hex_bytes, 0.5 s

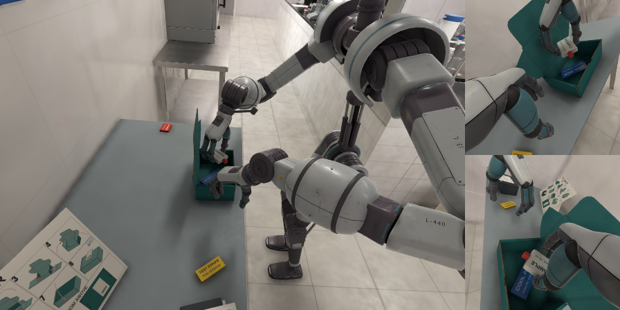R -14 641 793, 1 100 0, -64 1 -77, 50, tips 21 20 154, 30 91 155, 6 90 155. L 45 649 571, 1 100 0, 86 -1 -51, 71, tips 21 -12 153, 30 -103 155, 6 -104 154. Base. Camera 1575, 5 63 78, 100 -8 0

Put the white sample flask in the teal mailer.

7C0850C8F8098027EBB3F80080080080080080080080080080080080080080080065A800800800800800800800800800800800800
